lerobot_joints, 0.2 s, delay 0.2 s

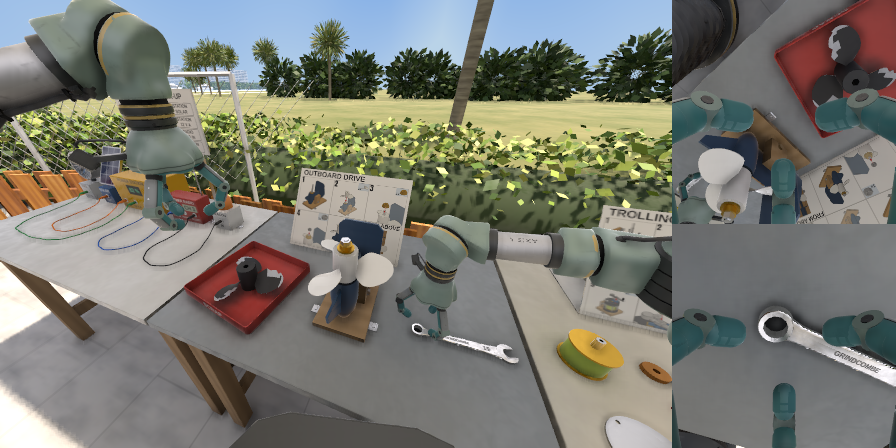R joints 98 37 -104 106 -115 95 -36, 483 -170 50, 0 0 -100, -26 -97 0, 58, tips 0 -36 138, 32 18 139, -32 19 139. L joints 135 49 -104 96 -110 136 63, 430 298 338, 0 0 -100, 40 92 0, 46, tips 0 31 132, 26 -15 133, -27 -16 132. Torso joints 255. Base. Camera 116 10 534, 85 8 -52, 10 -100 0
{"right_j1.pos": 98.4, "right_j2.pos": 36.9, "right_j3.pos": -104.3, "right_j4.pos": 106.0, "right_j5.pos": -114.7, "right_j6.pos": 94.6, "right_j7.pos": -35.6, "right_grip.pos": 41, "right_thumb_x.pos": 0.0, "right_thumb_y.pos": -36.5, "right_thumb_z.pos": 138.0, "right_index_x.pos": 32.0, "right_index_y.pos": 18.4, "right_index_z.pos": 138.6, "right_middle_x.pos": -32.2, "right_middle_y.pos": 18.8, "right_middle_z.pos": 138.8, "left_j1.pos": 134.8, "left_j2.pos": 49.2, "left_j3.pos": -104.1, "left_j4.pos": 95.9, "left_j5.pos": -110.2, "left_j6.pos": 136.4, "left_j7.pos": 62.8, "left_grip.pos": 32, "left_thumb_x.pos": 0.0, "left_thumb_y.pos": 31.0, "left_thumb_z.pos": 132.3, "left_index_x.pos": 26.5, "left_index_y.pos": -15.3, "left_index_z.pos": 132.9, "left_middle_x.pos": -26.5, "left_middle_y.pos": -15.9, "left_middle_z.pos": 132.3, "t1.pos": 255.4, "forward.pos": 0.0, "left.pos": 0.0, "turn_left.pos": 0.0}

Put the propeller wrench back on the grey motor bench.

{"right_j1.pos": 109.1, "right_j2.pos": 39.9, "right_j3.pos": -103.2, "right_j4.pos": 105.1, "right_j5.pos": -108.4, "right_j6.pos": 103.2, "right_j7.pos": -44.4, "right_grip.pos": 42, "right_thumb_x.pos": 0.0, "right_thumb_y.pos": -37.6, "right_thumb_z.pos": 139.2, "right_index_x.pos": 32.4, "right_index_y.pos": 18.6, "right_index_z.pos": 139.7, "right_middle_x.pos": -32.8, "right_middle_y.pos": 19.4, "right_middle_z.pos": 139.9, "left_j1.pos": 134.8, "left_j2.pos": 49.2, "left_j3.pos": -104.1, "left_j4.pos": 95.8, "left_j5.pos": -110.2, "left_j6.pos": 136.4, "left_j7.pos": 62.8, "left_grip.pos": 32, "left_thumb_x.pos": 0.0, "left_thumb_y.pos": 31.2, "left_thumb_z.pos": 132.4, "left_index_x.pos": 26.6, "left_index_y.pos": -15.3, "left_index_z.pos": 132.8, "left_middle_x.pos": -26.6, "left_middle_y.pos": -16.0, "left_middle_z.pos": 132.2, "t1.pos": 255.4, "forward.pos": 0.0, "left.pos": -0.1, "turn_left.pos": 0.0}
